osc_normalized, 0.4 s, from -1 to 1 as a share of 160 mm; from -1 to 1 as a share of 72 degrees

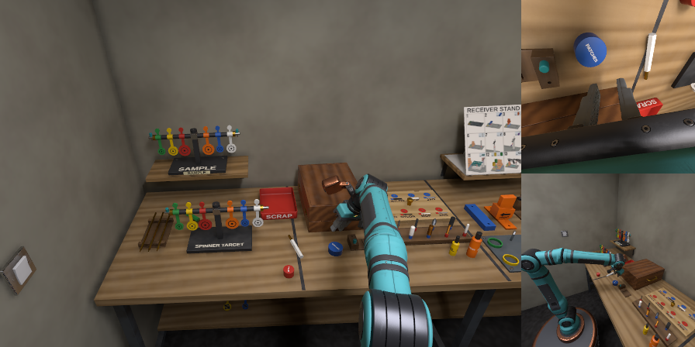R 471 -258 111, 37 24 -90, 14 94 31, 25. Base. Camera -215 454 939, 74 -42 -52, -51 -86 -4

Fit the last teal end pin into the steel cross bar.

[-0.151, -0.242, -0.064, -0.149, 0.065, 0.133, 0.54, 0.000, 0.000, 0.000]
